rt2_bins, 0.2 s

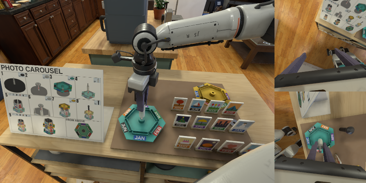R 441 -203 948, 1 0 -100, 65 -76 0, 24. L 403 362 1175, 0 0 -100, 0 -100 0, 128. Base. Head -26 44. Camera 144 -36 1349, 65 -32 -69, -44 -90 0

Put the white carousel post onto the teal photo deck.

0 128 128 124 127 130 128 253 128 128 128 128 128 128 0 128 128 128 128 128
